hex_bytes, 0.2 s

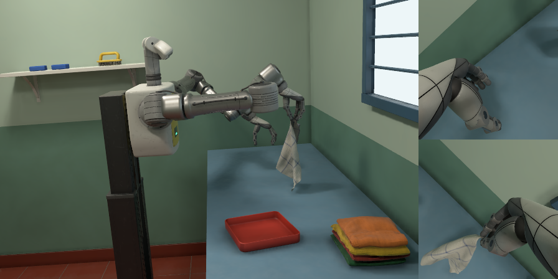R 356 338 1828, 0 100 0, 97 0 23, 0, tips 18 44 133, 25 59 135, 7 62 135, -11 55 131. L 258 519 2139, 0 100 0, -100 0 5, 73, tips 11 -6 134, 25 -95 136, 7 -95 135, -11 -96 131. Base. Camera 1482, -2 22 98, 100 7 0

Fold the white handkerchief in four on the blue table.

84B82878780E8067ADFEF8008008008008008008008008008008008008008008008008008004AC800800800800800800800800800800800800800800800
